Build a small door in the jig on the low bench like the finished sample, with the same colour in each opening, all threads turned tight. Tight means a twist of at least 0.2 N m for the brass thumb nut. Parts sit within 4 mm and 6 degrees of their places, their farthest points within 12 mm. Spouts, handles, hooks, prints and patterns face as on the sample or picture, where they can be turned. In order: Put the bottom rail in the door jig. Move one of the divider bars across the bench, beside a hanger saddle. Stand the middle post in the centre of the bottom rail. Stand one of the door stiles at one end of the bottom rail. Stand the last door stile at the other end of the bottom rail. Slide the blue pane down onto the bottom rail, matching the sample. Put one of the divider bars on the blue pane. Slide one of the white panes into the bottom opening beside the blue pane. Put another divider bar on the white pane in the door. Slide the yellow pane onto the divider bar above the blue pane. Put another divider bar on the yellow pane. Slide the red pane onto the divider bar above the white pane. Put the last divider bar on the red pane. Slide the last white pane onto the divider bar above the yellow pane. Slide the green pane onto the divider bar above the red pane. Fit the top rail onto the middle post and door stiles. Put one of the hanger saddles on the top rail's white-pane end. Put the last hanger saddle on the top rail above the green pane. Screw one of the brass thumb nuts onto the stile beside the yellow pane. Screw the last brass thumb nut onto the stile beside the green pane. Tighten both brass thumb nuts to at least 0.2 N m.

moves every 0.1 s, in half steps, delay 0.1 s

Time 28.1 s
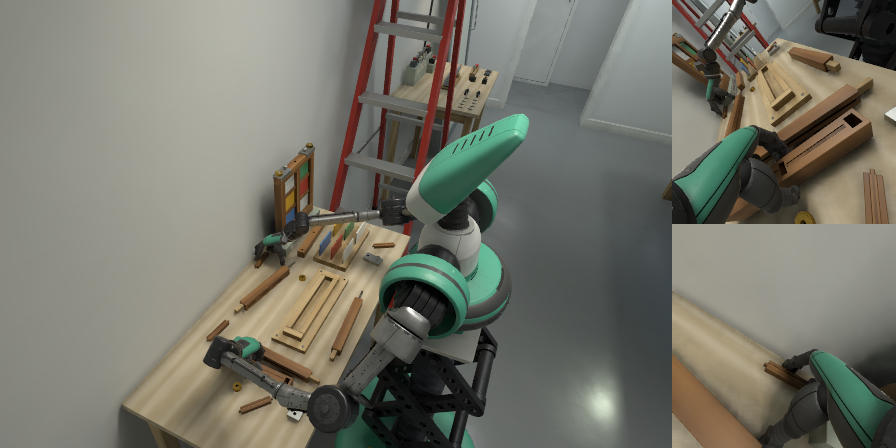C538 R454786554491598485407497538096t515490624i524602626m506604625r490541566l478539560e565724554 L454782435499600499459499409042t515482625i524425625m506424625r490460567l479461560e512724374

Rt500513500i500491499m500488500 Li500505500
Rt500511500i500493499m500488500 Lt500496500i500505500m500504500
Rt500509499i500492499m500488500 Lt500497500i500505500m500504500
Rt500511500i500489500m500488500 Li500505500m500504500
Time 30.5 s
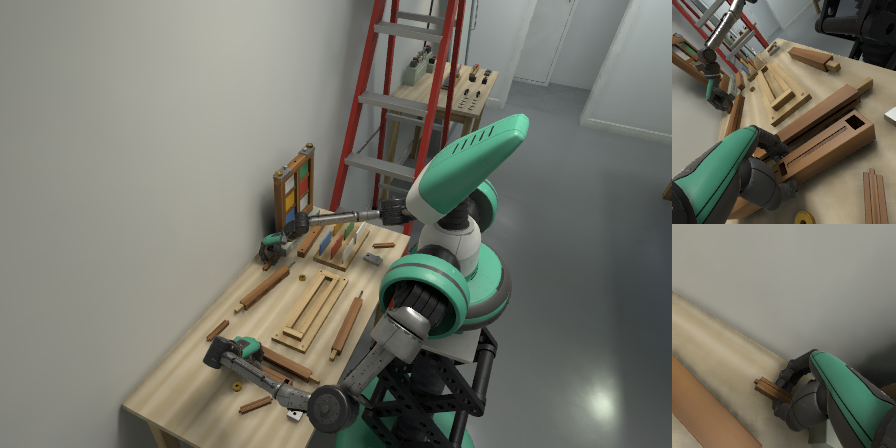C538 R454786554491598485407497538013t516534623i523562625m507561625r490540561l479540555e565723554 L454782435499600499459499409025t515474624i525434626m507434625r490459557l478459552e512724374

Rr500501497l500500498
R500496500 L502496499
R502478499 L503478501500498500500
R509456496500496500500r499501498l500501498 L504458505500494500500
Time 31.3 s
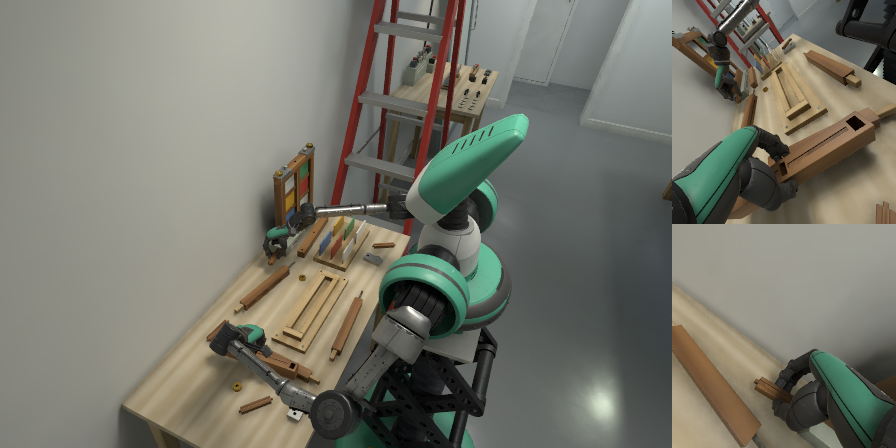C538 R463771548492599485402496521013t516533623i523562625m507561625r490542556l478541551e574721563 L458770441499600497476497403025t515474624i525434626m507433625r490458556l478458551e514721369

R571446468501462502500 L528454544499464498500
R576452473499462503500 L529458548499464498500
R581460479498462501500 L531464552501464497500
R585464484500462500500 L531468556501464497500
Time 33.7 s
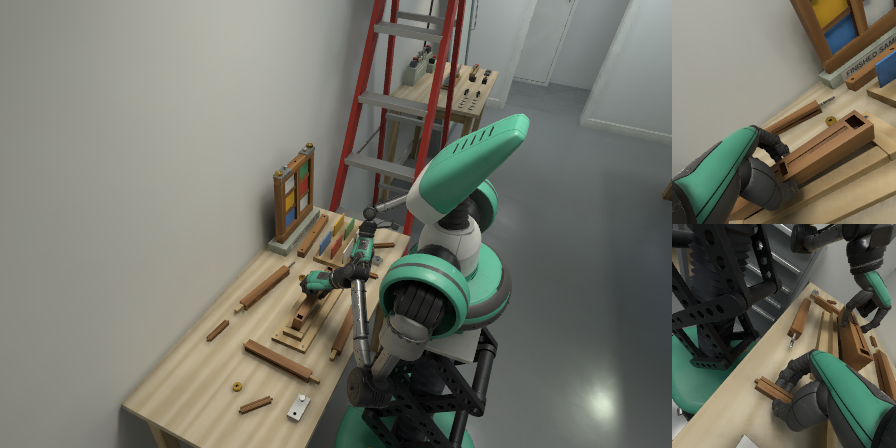C538 R546787543513599495463500407013t516532624i523561625m506560624r490543556l478542550e619704578 L498772498483598508591519462025t516474624i525434626m507434625r490457556l478458551e536748401

Rt500500499i500502500m500502501
Rt500499500i500503500m500503501
Rt500499500i500503500m500505501
Rt500497500i500504500m500507501
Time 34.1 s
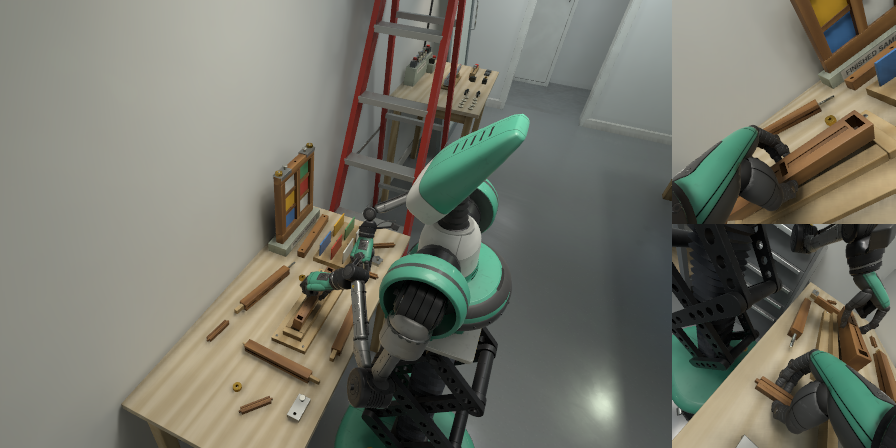C538 R546787543513599495463500407017t516531623i523564625m506561623r490543556l478542550e620704578 L498772498483598508591519462025t516474624i525434626m507434625r490457556l478458551e536748401

Rt500496500m500508502
Rm500508502
Rt500495501m500507503
Rm500508503
hold
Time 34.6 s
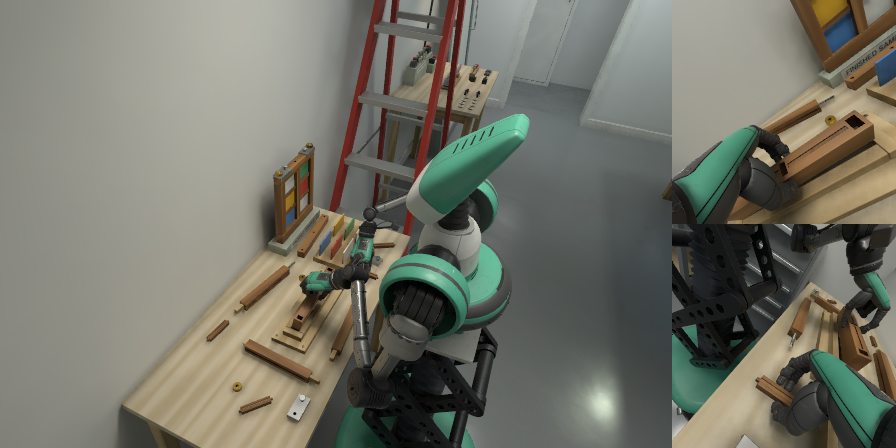C538 R546787544513599495463500407023t516528623i523567625m506565623r490543556l478542550e620704578 L497772498483598508590519462025t516474624i525434626m507434625r490457556l478458551e536748401

Rt499497501m500508503
Rm500508504
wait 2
R502494499 L498496501502502499500
R504480498500502496500m501508504 L496494500501504497500t503481494i498512496m499507498
R505474497t500501499 L496502500
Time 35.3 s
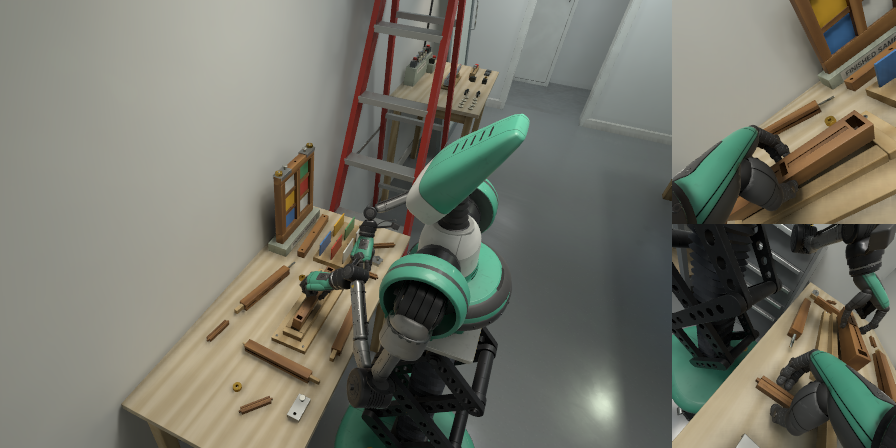C538 R547785544514599495463501407029t515526624i523567625m506572627r490543556l478542550e620703578 L497772498484598509590518461025t516474624i525434626m507434625r490457556l478458551e535748401

R504474498t500501500m500499499r500498504l500499503 L499510498
R502482499499500498500t500500501i500501501m500496498r500499503 L503510496
Rt500499501i500502501r500498507l501498506 L504504494
Rt500498500m500498499r500500504l501499503 L504500494
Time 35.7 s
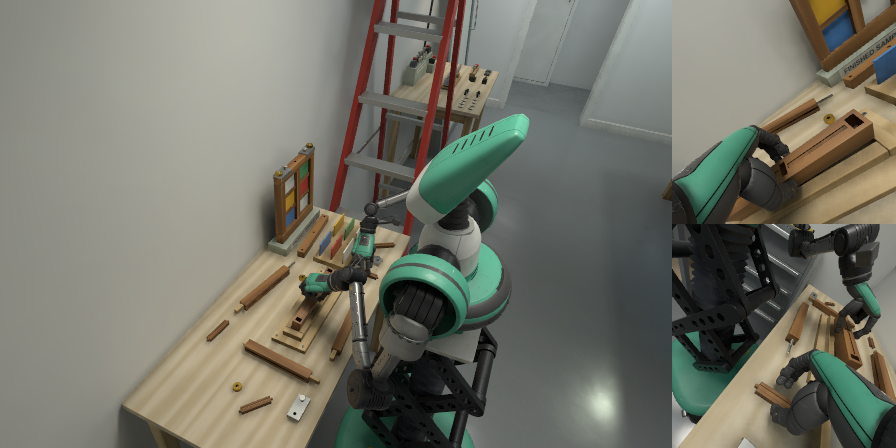C538 R547782543515599495463501407028t515526624i523568626m507570626r490542559l478540554e621701579 L497774497484598509590518460025t516474624i524435625m506434625r490457556l478458551e536748400

Rt500499500r500500504 L502500495499500498500
Rt500499500r500500502l500500502 L498504496497500493500
Rr500500502 L496506500494500487500
Rr500500502 L495508503490500485500
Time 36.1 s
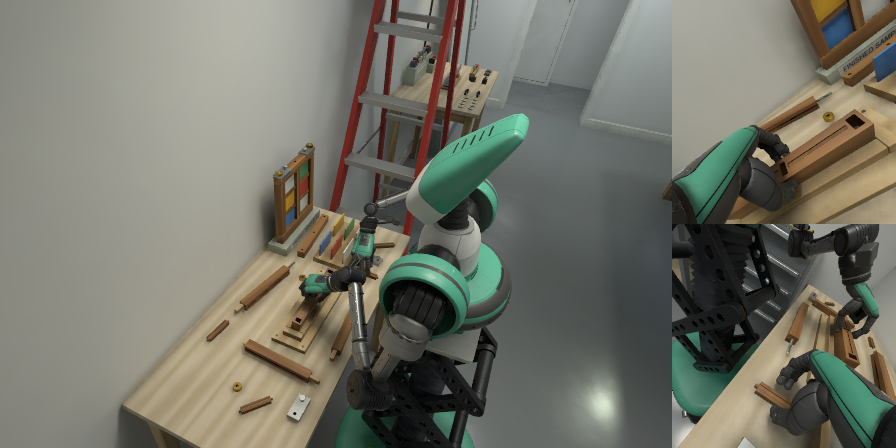C538 R547782543515599495463501407029t515525624i523569626m506569625r490542563l478540557e621701579 L497774497487599507590515460025t516473624i525434625m506433625r490457556l478458551e535748400

Rr500500502l500500502 L493508503490500485500
Rr500499501 L495508503491500486500
Rr500499501 L495508504493500490500
Rl501500501 L497510504
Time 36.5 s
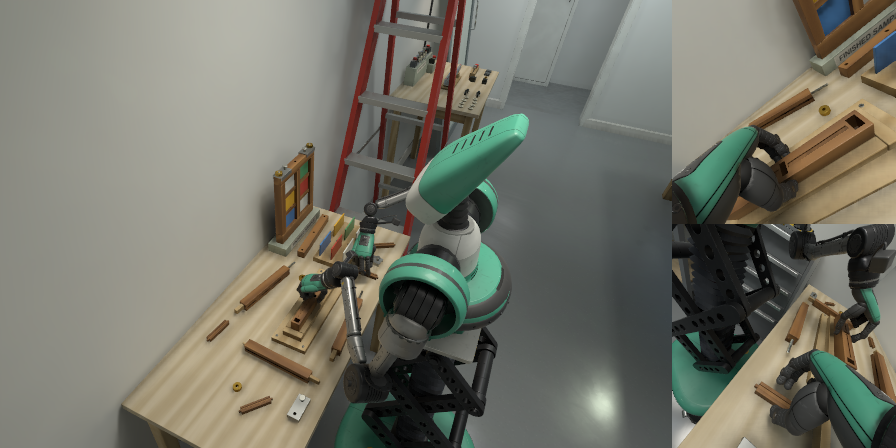C538 R547782543515599495463501407030t515524624i523569626m506569625r490541565l478540559e621701579 L496776498498600501591503459025t516474624i525434625m506433625r490457556l478458551e534748404

L498510501499498498500
L500508500
L500506500t502486496i498509497m500506498
Lt501495499i499503499m500502499
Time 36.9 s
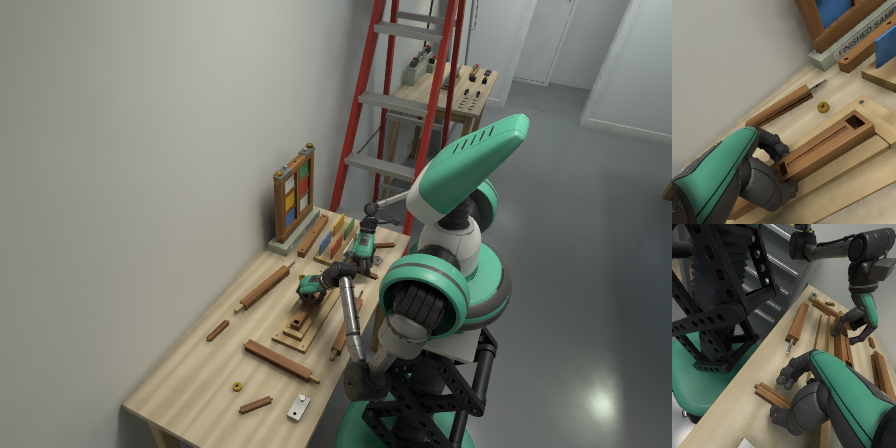C538 R547782543515599495463501407030t515524624i523569626m506569625r490541566l479540560e621701579 L496778498499600500592501460025t516474624i524434625m506434625r490457556l478458551e534748406

L500504500t501500500i500499500m500499500
Lt500501500i500498500m500499500
Lt501502500i500498500m500498500
Lt501503500i500497500m500497500
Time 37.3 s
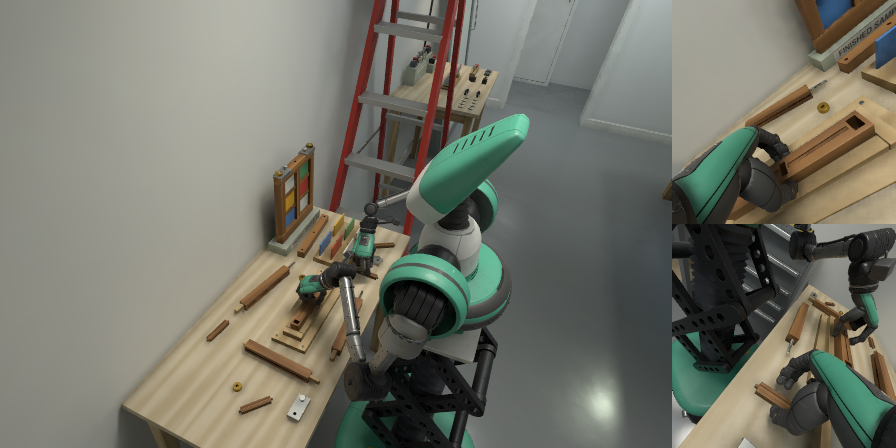C538 R547782543515599495463501407030t515524624i523569626m506569625r490541566l479540560e621701579 L496778498499600500592501460028t515475624i524433625m506432625r490457556l478458551e534748406

Lt500506500i500493500m500494500r500501501l500501501
Lt500511500i500488500m500490500r500501502
Lt500512500i500487500m500490500r500501505l501502505
Lt499511500i499490500m500491500r500501504l501501504
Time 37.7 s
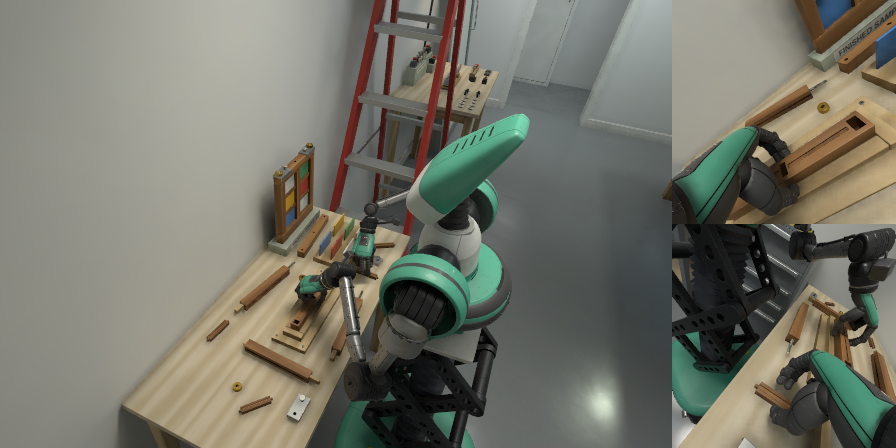C538 R547782543515599495463501407030t515524624i523569626m506569625r490541566l479540560e621701579 L496778498499600500592501460042t516481624i524424625m506425625r490458557l478459552e534748406

Lt499505501i500498500r500501507l501502504
Lt500498500i500503500m500495501l501502503
Lt500495501m500500501r500501505
Li500503500m500503500r500500502l500500502
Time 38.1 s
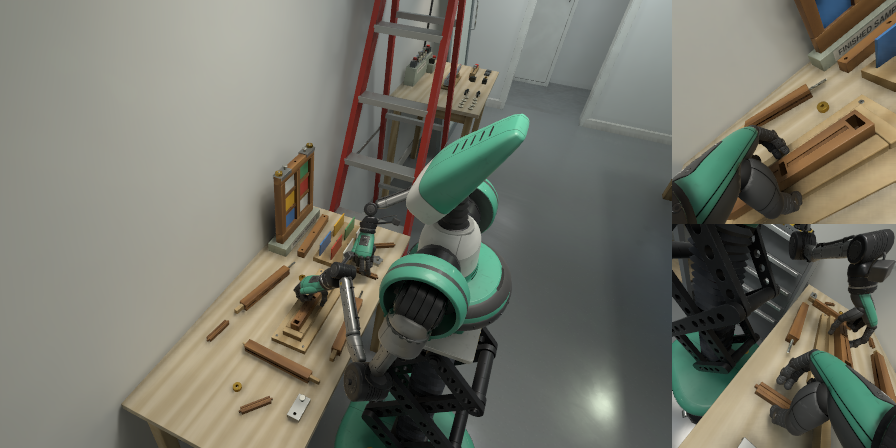C538 R547782543515599495463501407030t515524624i523569626m506569625r490541566l479540560e621701579 L496779498499600500592501460054t515488624i524420625m506418625r490460564l479462557e534748406

Lt500493500m500503500l500499502
Lt501485498i499506500m500506499r500499498l500499500
Lt501485498i499506500m500506499r500500497l501499498
Lt500493499i500502500m500503499
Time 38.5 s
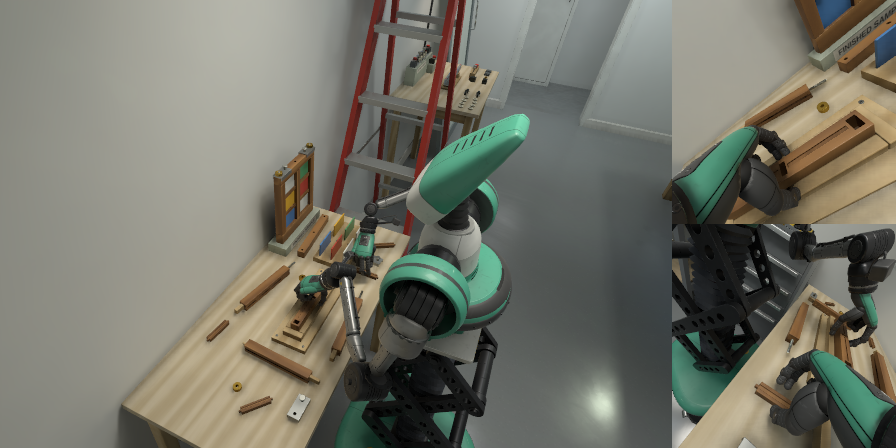C538 R547782543515599495463501407030t515524624i523569626m506569625r490541566l479540560e621701579 L496778498499600500592501460046t515483624i524423625m506421625r490459565l479461558e534748406

Lt500495500m500502500r500500497l500500498
Ll500499498
Lt500495499r500500497
Lt500497499r500499498l500499498
Lt500498500i500499500m500499500
R496498497t500497500i500503500m500503500 L500500500t501500500i500498500
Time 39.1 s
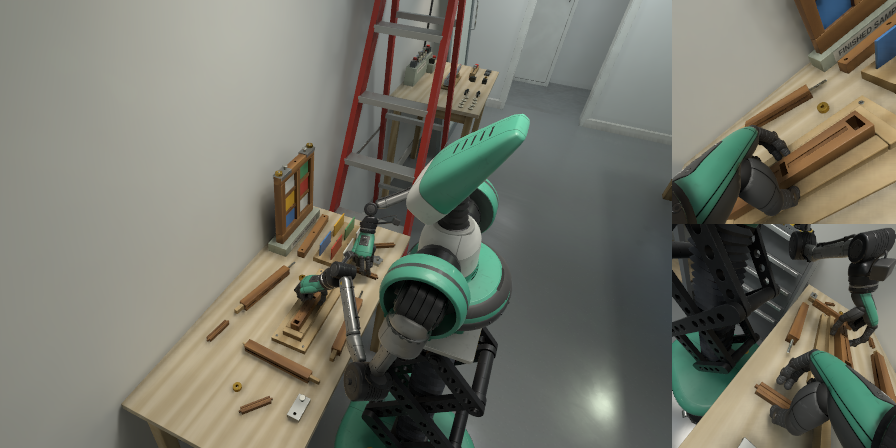C538 R547782543515599495463501407030t515524624i523569626m506569625r490541566l479540560e621701579 L496778498499600500592501460045t515482624i524424625m506421625r490459560l479460554e534748406

R485492483504502505500t500495500i500505500m500505500 L500480500500502500500r499500501l500500501
R471486463507504510500 L496456497503504501500t500501500m500499500r500501502l500500502
R458482440509504514500 L482434486505510506500t500502500m500501500r500501505l500501504e474490482
R451480424511504515500 L467420473508518512500r500501505l500501504
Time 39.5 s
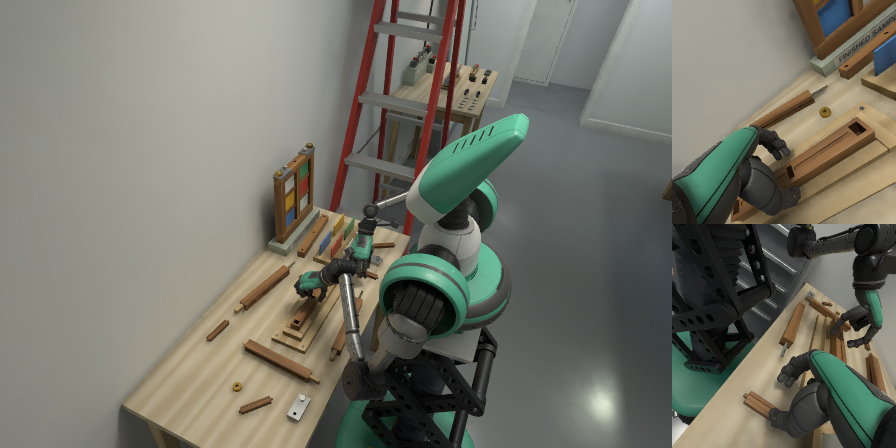C538 R543780538511599498461502408038t515520624i523574626m506574625r490541566l479540560e620702579 L495772498498600501591502458046t515483624i524423625m506420625r490459561l478460555e533748406

R445480416510504515500 L455414466510524513500l501501503
R441484413509504514500 L445416464510528513500m500501500r500500502
R445488411507504510500 L441418464509528509500l501500501
R443488412505504511500 L436420464505528506500l500500501
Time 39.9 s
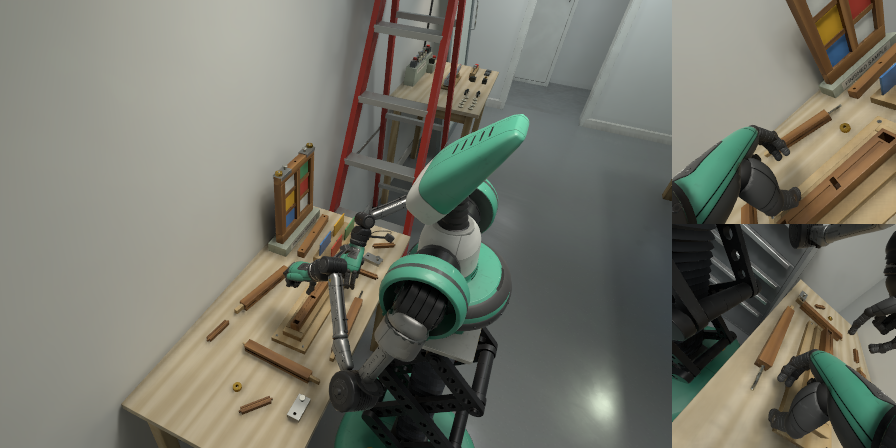C538 R530776520501600505458505409039t515520624i523574626m506574625r490541566l479540560e612711577 L485754491490599509581514443047t515484624i524423625m506422625r490460566l479461559e525743396

R445490411505502511500 L435422465502526504500
R445490411505502511500 L434422467500526500500
R445492411504504509500 L432422468496526497500
R443492412504502509500 L433422470494526496500
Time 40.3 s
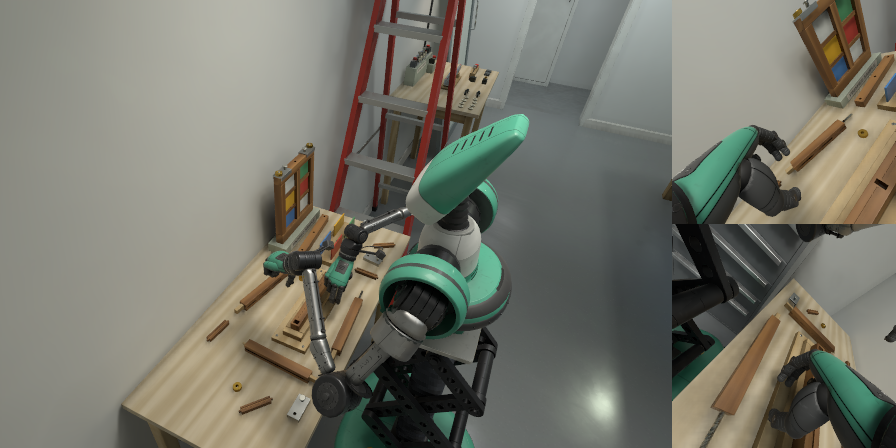C538 R516774498493599509455505411039t515520624i523574626m506574625r490541566l479540560e594726567 L468734483491599511566515426047t515484624i524423625m506422625r490460566l479461560e512732389

R444494414504502509500 L434422474488520493500
R444496414502502508500 L441424477485512492500
R442496415502502508500 L455438484485506492500
R442496415502502508500 L469456490488502494500
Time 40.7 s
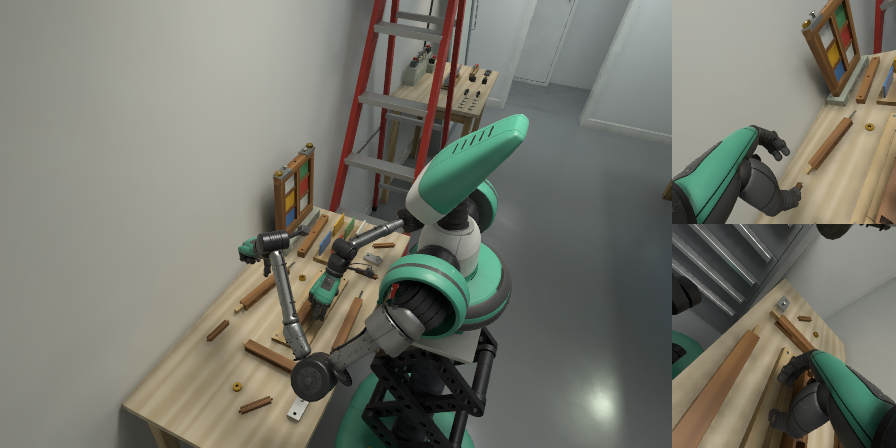C538 R505774482488599511454505411039t515520624i523574626m506574625r490541566l479540560e582731557 L457720477497600504558505419047t515484624i524423625m506422625r490460566l479461560e502724393

R441498413502502508500 L485476496494500496500
R439500414502500508500 L496492497
R438502416502500508500
R434504421502502508500
